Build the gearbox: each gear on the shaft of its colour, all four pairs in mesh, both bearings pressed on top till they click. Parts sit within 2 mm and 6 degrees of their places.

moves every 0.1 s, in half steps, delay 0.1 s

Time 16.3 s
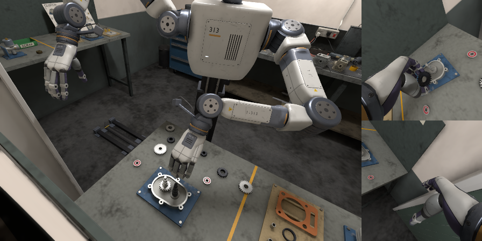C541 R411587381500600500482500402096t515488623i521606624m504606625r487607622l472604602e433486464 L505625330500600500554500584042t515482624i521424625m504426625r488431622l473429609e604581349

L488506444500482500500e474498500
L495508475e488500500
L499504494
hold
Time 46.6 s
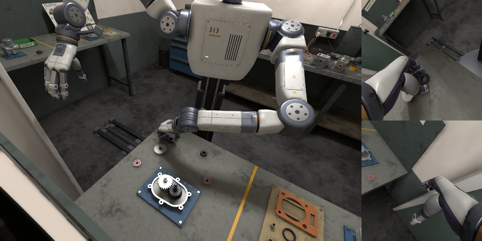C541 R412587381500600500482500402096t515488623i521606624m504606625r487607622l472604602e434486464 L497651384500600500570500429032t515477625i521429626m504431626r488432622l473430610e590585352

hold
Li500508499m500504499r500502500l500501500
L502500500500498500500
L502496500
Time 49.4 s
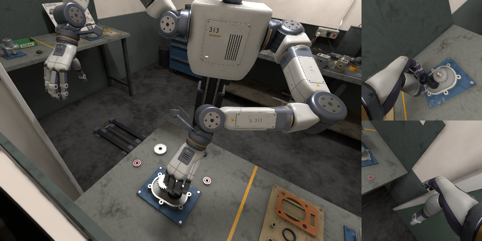C541 R411587381500600500482500402096t515488623i521606624m504606625r487607622l472604602e433486464 L503626319499600500559501580029t515475624i521430626m503432625r488437622l473434610e602575347

L500542500
L502542500
L500534500
L500526500
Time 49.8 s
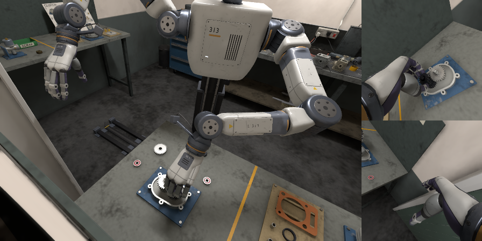C541 R412587381500600500482500402096t515488623i521606624m504606625r487607622l472604602e433486464 L503633319498600500559501581029t515475624i521430626m503432625r488437622l473434610e602579348

L500522502
L500512500
hold
hold
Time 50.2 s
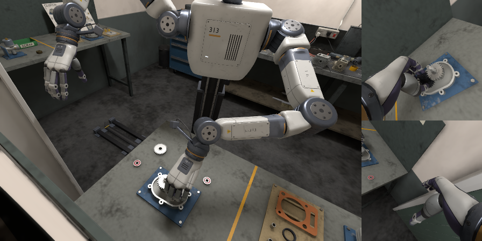C541 R411587381500600500482500402096t515488623i521606624m504606625r487607622l472604602e433486464 L503638319498600499559501581029t515475624i521430626m503432625r488437622l473434610e601582349

Lt500493499i499506499m501503500
L500498502t500498500i500502500m500501500
Lt500501500i500499500m500499500r500499500l500499500
L500494500t500503500i500497500m500497500r500496500l500496500
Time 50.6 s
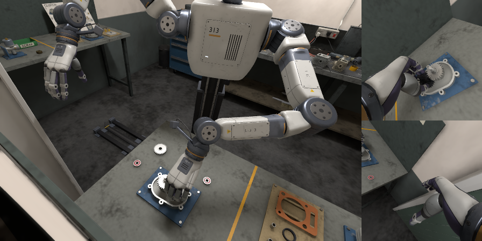C541 R411587381500600500482500402096t515488623i521606624m504606625r487607622l472604602e433486464 L503638319498600499559501581031t515476624i521429626m504431626r488437622l473434610e601582349

L500476500t500505500i500495500m500495500r500494500l500494500e503482492
L499458504t500517500i500483499m500482499r500482500l500478499
L492444527500504500500t500518500i500483499m500481499r500477500l499480499
L482444554500508500500l501484499
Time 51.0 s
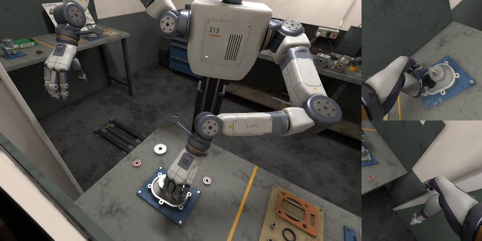C541 R412587381500600500482500402096t515488623i521606624m504606625r487607622l472604602e433486464 L503632320498600499559501581051t515486624i521418626m504420626r488425622l472420610e602579348

L473462581500512498500i500496500m500494500r500489499
L466490600500516498500l501499500e471502502
L465512606500516498500l500499500e465514507
L465524606500516498500e460520511
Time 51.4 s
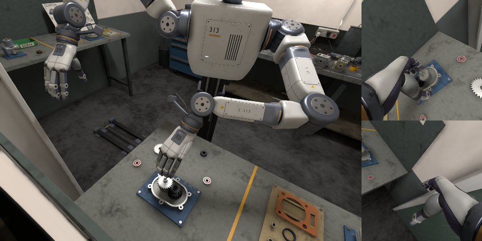C541 R411587381500600500482500402096t515488623i521606624m504606625r487607622l472604602e433486464 L497625338499600499567502575071t515496624i521410625m504410625r488410622l473410609e598577348

L465534604502516498500e457528516
L466538598500516500500l500499500e457528518
L469548593500514500500
L475552579500512498500
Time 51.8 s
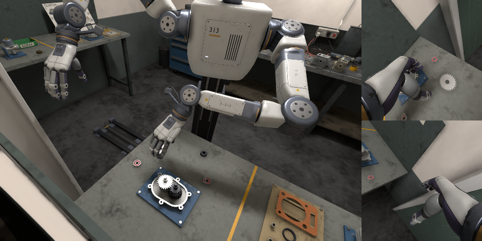C541 R412587381500600500482500402096t515488623i521606624m504606625r487607622l472604602e434486464 L489633360499600499575501566071t515496624i521410626m504410625r488410621l473409609e589582351

L482552556502508498500
L490544531502504500500
L496526512
hold
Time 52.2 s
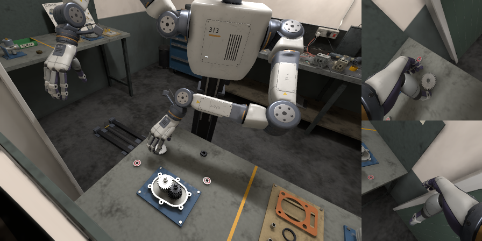C541 R411587381500600500482500402096t515488623i521606624m504606625r487607622l472604602e434486464 L486643371500600500578500563071t515496624i521410626m504410625r488410621l473408608e584589356

hold
hold
L500516500500502500500t500498500r500503500l500502501
L500532498t500494500i500502500m500501500
L500538498t500497500m500503500
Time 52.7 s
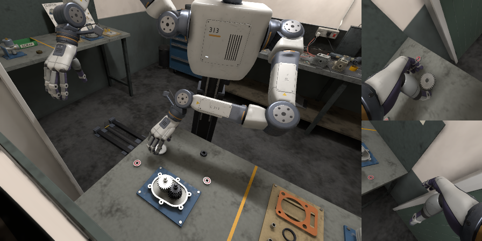C541 R411587381500600500482500402096t515488623i521606624m504606625r487607622l472604602e434486464 L486644371500600500578500562071t515496624i521410626m504410625r488410621l473409608e584591356

L500532498t500495500m500502500e499508506
L500520500t500501500m500502500
hold
hold
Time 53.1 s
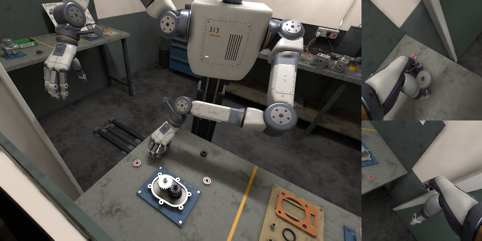C541 R412587381500600500482500402096t515488623i521606624m504606625r487607622l472604602e433486464 L486651370500600500578500562064t515491624i521412626m504412625r488412621l473410609e584593358

hold
Lt500494500i500505500m500505500r500505500l500504500
Lt500494500i500509500l500509500
L500500502500498500500i500504500r500505500
Lt500496500i500505500m500505500r500505500
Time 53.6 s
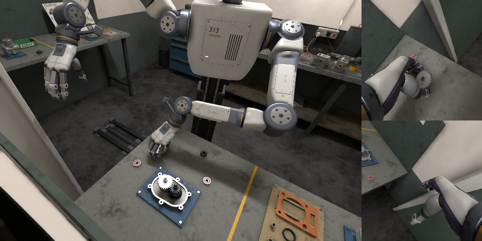C541 R411587381500600500482500402096t515488623i521606624m504606625r487607622l472604602e433486464 L486651370500600500578500562057t515489624i521417626m504416625r488417621l473418611e584593358

Lt500501500i500505500m500505500
Lt501495500i500503500m500501500r500504500
Lt501482498i500509499m500503499l500501500
Lt502469494i499514498m501505499
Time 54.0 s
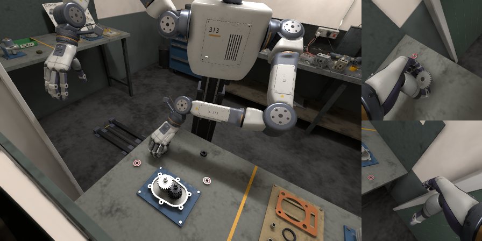C541 R411587381500600500482500402096t515488623i521606624m504606625r487607622l472604602e433486464 L486651371500600500578500563055t515489624i521419626m504419625r488421621l473420609e584593358

L500502500500498500500t502468493i499516498m501508499
Lt502469492i499519497m500511498r500503500l500502500
Lt503470493m500512498l500502500
L500500498
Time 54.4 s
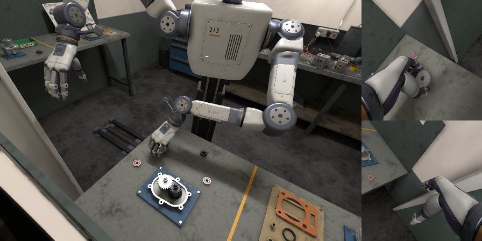C541 R412587381500600500482500402096t515488623i521606624m504606625r487607622l472604602e433486464 L486651371499600500577500563051t515484624i521418625m504418625r488423622l473421609e584593358

Lt503473494i500517498m500511498
L500496498t502476495i500515498m500510498
L500480498t501480497i500513499m500508499
L501462494t501482497i500512499m500507499
L504446472500498500500t501484498i500511499
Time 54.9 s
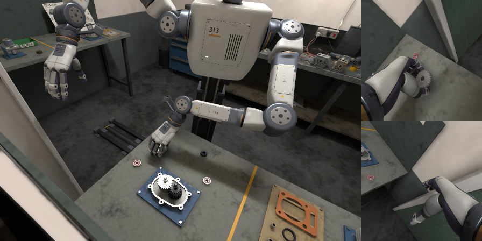C541 R411587381500600500482500402096t515488623i521606624m504606625r487607622l472604602e433486464 L486649370500600500577500563051t515485624i521418625m504418625r488425622l472422609e584593357

L509436447
L513434421500498500500t501483497e525448467
L517440405500498500500t501479496i500513498e531444466
L519446396500496500500t501478496m500508499
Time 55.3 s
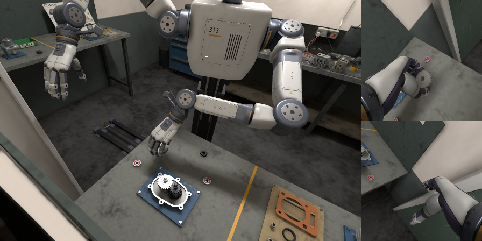C541 R411587381500600500482500402096t515488623i521606624m504606625r487607622l472604602e433486464 L488637360500600500577500564052t515486624i521418626m504418625r488425622l472422609e587585352

L519450394t501475495i499515498m500509498
L519458396500498500500
L518470401500498500500t502475495
L513488421e513480492
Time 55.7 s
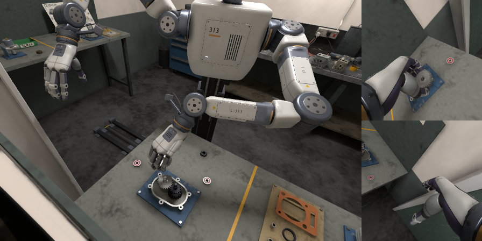C541 R412587381500600500482500402096t515488623i521606624m504606625r487607622l472604602e433486464 L492627338500600500575500566051t515485624i521419625m503418625r488425622l472422609e594576347

L509504447498498500500e506492497
L504508474498498500500e502500500
Lt502477495
L500500500
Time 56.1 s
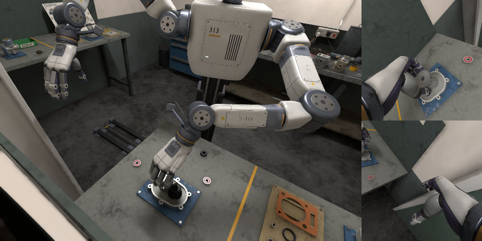C541 R411587380500600500482500402096t515488623i521606624m504606625r487607622l472604602e434486464 L494626325500600500574500567051t515485624i521419625m503419625r488425622l472422609e596574347

hold
hold
L500502502498498500500
L500506502496498497500t501478496i500513499m501508499
L500518502
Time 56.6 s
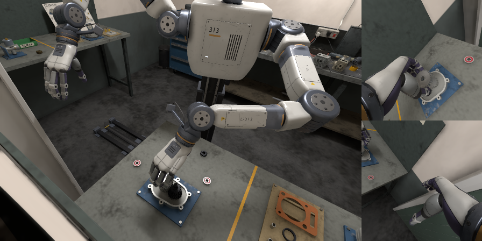C541 R411587381500600500482500402096t515488623i521606624m504606625r487607622l472604602e433486464 L494626325500600499574500567051t515485624i521419625m503419625r488425622l472422609e596574347

L500526502
L500528502t501479496
L500522500
L500518500
